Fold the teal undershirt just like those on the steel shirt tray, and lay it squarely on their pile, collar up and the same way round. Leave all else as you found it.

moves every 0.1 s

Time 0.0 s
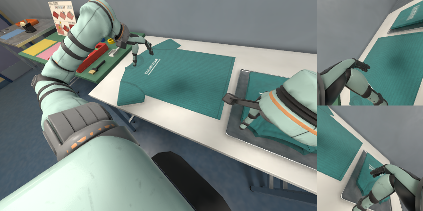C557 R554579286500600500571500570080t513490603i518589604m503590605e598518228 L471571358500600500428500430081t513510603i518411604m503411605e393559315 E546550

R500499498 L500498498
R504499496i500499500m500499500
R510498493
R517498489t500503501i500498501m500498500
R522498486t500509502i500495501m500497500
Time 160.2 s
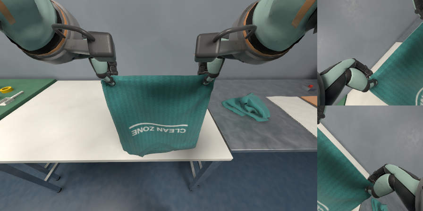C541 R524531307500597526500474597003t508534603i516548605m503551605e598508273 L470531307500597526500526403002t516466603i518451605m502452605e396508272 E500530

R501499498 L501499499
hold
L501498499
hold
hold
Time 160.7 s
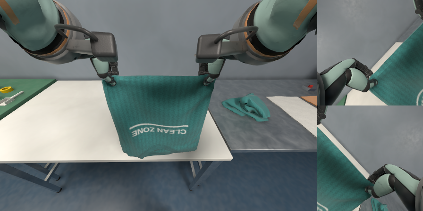C541 R524532307500597526500474597003t508534603i516548605m503551605e598508273 L471531307500597526500526403002t516466603i518451605m502452605e397508272 E500530

hold
hold
hold
hold
hold
hold
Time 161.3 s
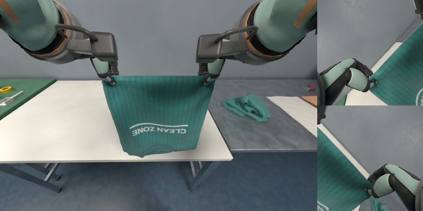C541 R524532307500597526500474597003t508534603i516548605m503551605e598508273 L471531307500597526500526403002t516466603i518451605m502452605e397508272 E500530

hold
hold
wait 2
R501499496 L500499496
R501500493499500500500 L500500492499500500500
R500501489498500500500 L500501489
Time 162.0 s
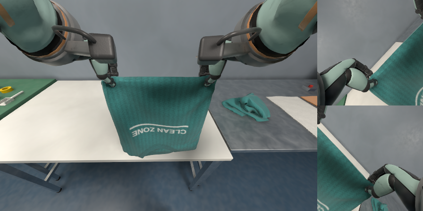C541 R524532306500597525500475597003t508534603i516548605m503551605e598508272 L471532306500597525500525403002t516466603i518451605m502452605e397507271 E500530

R500503486498500500500 L500503487498500500500
R500506486498500500500 L500506486497500500500
R500509486497500500500 L500509486497500500500
R500511489497500500500 L500512489497500500500
R500514492497500500500e500506505 L500514492496500500500
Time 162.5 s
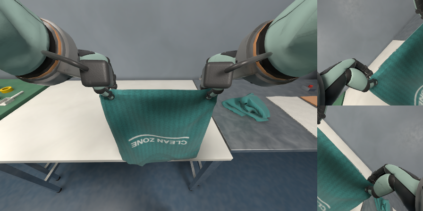C541 R524537299500598521500479598003t508534603i516548605m503551605e599507271 L471537299500598521500521402002t516466603i518451605m502452605e396506270 E500530

R500515494496500500500 L500515494496500500500
R500516496496500500500 L500515496497500500500t501472485
R500515497497500500500 L500515497497500500500
R500516497497500500500 L500516497497500500500
R500515500 L500515499498500500500
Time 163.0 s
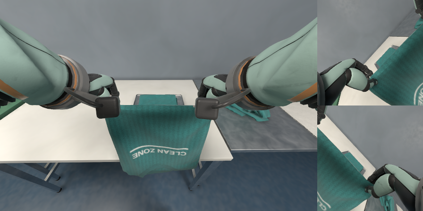C541 R524547297500599515500485599003t508534603i516548605m503551605e599510274 L471546297500599515500515401002t516466603i518451606m502452605e396508272 E500530

R500514503499500500500 L500514503i499522489
R500512508 L500512508m502510495
R500509512 L500509512
R500504515 L500505515e500515511
R500501516 L500501516
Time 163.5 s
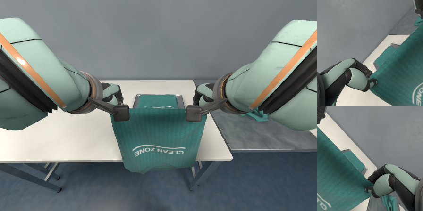C541 R524553303500599514500486599003t508534603i516548605m503551605e599515277 L471553303500599514500514401002t516466603i517451605m503452605e396514276 E500530

R500500516 L500499516
R500499515 L500499516
R500498514e498512508 L500499514
R501499512 L500499512
R501499509 L500499509
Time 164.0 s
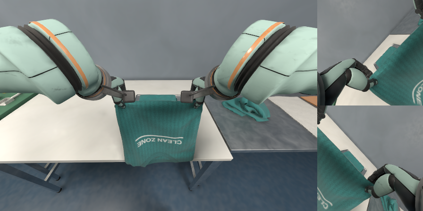C541 R524554312500599514500486599003t508534603i516548605m503551605e599520281 L471554312500599514500514401001t516466604i517451605m503453605e396518279 E500530

R500498506 L500498506
R499498503
L500498499
hold
L500498499
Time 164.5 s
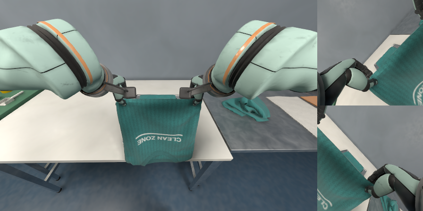C541 R524554314500599514500486599003t508534603i516548605m503551605e599521281 L471554314500599514500514401001t516466604i517451605m503453605e396519280 E500530

hold
hold
hold
hold
hold
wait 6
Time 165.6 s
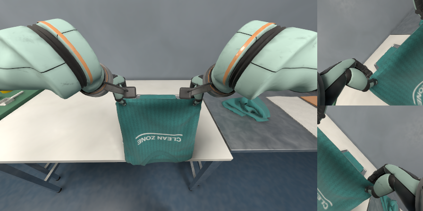C541 R524554314500599514500486599003t508534603i516548605m503551605e599521281 L471553314500599514500514401001t516466604i517451605m503453605e396519280 E500530

B504500500
B514500500
B527500500
B539500500
B547500501
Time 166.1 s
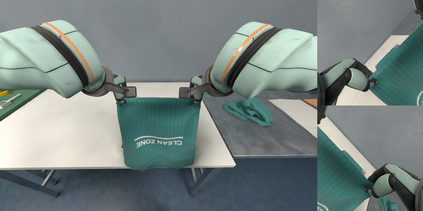C541 R524554315500599515500485599003t508534603i516548605m503551605e599522284 L471553315500599515500515401001t516466604i517451605m503452605e396520282 E500530

B550500501
B548500500
B540500500
B528500501
B514500500
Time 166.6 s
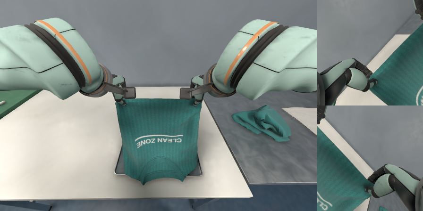C542 R524554313500599514500486599003t508534603i516548605m503551605e599520278 L471554313500599513500513401001t516466604i517451605m503453605e396518277 E500530

R500496493
hold
hold
hold
hold
